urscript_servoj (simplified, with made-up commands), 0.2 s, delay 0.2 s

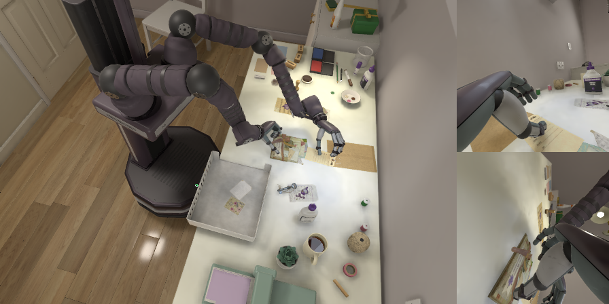R joints -15 69 5 110 -38 -35 -77, 580 144 35, 67 26 -69, -35 94 0, 68, tips 15 -16 139, 15 100 141, 6 35 80, -9 32 70, -22 31 62. L joints 43 90 35 62 -111 -39 50, 793 191 44, 37 -70 -60, -77 13 -63, 50, tips 15 -9 140, 21 -75 141, 4 -75 141, -12 -75 136, -28 -77 121. Torso joints 538. Camera 786 -651 1131, -28 48 -83, 86 52 0
right: servoj([-0.2701, 1.2130, 0.0854, 1.9120, -0.6554, -0.6108, -1.3457])
right: rq_move(102)
right: set_thumb([0.015, -0.016, 0.139])
right: set_index([0.015, 0.100, 0.141])
right: set_middle([0.006, 0.035, 0.080])
right: set_ring([-0.009, 0.032, 0.070])
right: set_little([-0.022, 0.031, 0.062])
left: servoj([0.7567, 1.5686, 0.6115, 1.0856, -1.9443, -0.6765, 0.8737])
left: rq_move(143)
left: set_thumb([0.015, -0.009, 0.140])
left: set_index([0.021, -0.075, 0.141])
left: set_middle([0.004, -0.075, 0.141])
left: set_ring([-0.012, -0.075, 0.136])
left: set_little([-0.028, -0.077, 0.121])
set_torso([0.538])

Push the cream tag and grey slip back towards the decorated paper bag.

right: servoj([-0.0680, 1.2595, 0.1608, 1.7835, -1.3752, -0.4684, -1.0071])
right: rq_move(103)
right: set_thumb([0.015, -0.015, 0.139])
left: servoj([0.7560, 1.5705, 0.6103, 1.0825, -1.9448, -0.6781, 0.8746])
left: set_thumb([0.015, -0.010, 0.139])
